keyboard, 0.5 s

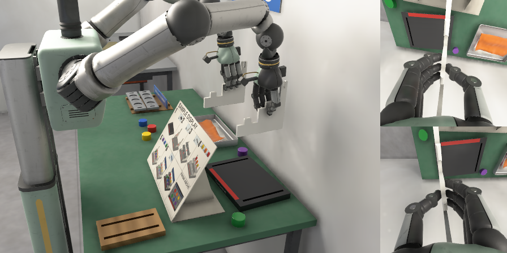R 248 429 1043, 10 99 12, -38 -7 92, 2, tips 0 -11 144, 23 8 147, 0 9 147, -23 9 147. L 152 427 1276, 15 99 -1, -37 6 93, 2, tips 0 10 145, 23 -10 146, 0 -10 146, -23 -10 146. Base. Camera 1617, 0 43 90, 100 -1 0

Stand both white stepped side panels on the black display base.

R> d35 f55 w18 i1 j1 x2 L> d33 f56 w16 x2
